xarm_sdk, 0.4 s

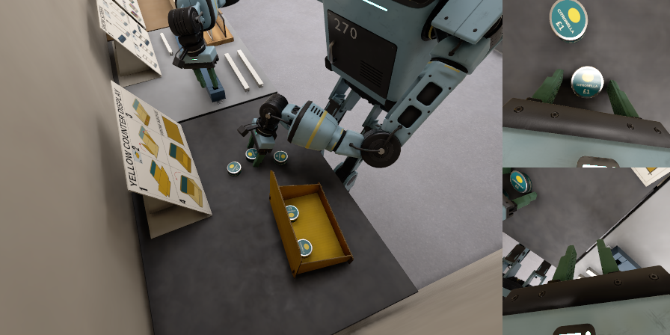R 504 -252 963, -11 14 -98, 63 -75 -18, 35. L 491 -18 798, 32 -13 -94, -36 -93 0, 74. Base. Camera 800 474 1551, -30 -49 -82, -82 57 -4
right.set_servo_cartesian([504.2, -252.3, 962.6, -169.8, -0.3, 39.9])
right.set_gripper_position(274)
left.set_servo_cartesian([490.6, -17.5, 797.9, 179.8, -19.9, -21.0])
left.set_gripper_position(572)
base.move(0.0, 0.0, 0.0)

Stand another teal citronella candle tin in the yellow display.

right.set_servo_cartesian([504.1, -252.2, 962.6, -169.8, -0.3, 39.9])
left.set_servo_cartesian([490.4, -17.4, 798.2, 179.7, -19.9, -21.0])
left.set_gripper_position(317)
base.move(0.2, 0.2, 0.0)
